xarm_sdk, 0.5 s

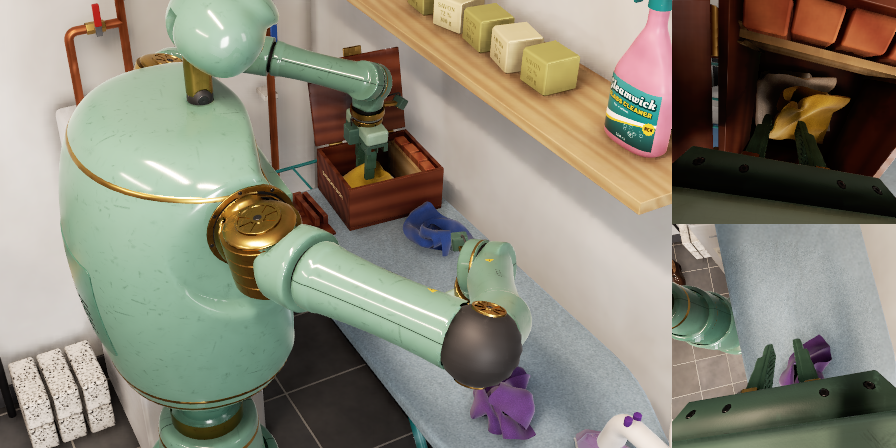R 373 -208 1008, 13 43 -89, 99 3 15, 26. L 481 367 946, 1 7 -100, -3 -100 -7, 33. Base. Camera -268 -1173 2016, 33 75 -58, 91 -41 -1
right.set_servo_cartesian([372.9, -208.2, 1007.8, 170.2, -24.8, 96.1])
right.set_gripper_position(199)
left.set_servo_cartesian([481.1, 367.3, 946.3, -175.8, -0.2, -1.9])
left.set_gripper_position(252)
base.move(0.0, 0.0, 0.0)

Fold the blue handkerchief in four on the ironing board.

right.set_servo_cartesian([372.8, -208.4, 1007.8, 170.2, -24.8, 96.1])
left.set_servo_cartesian([481.1, 376.8, 982.4, -175.4, -1.9, -1.9])
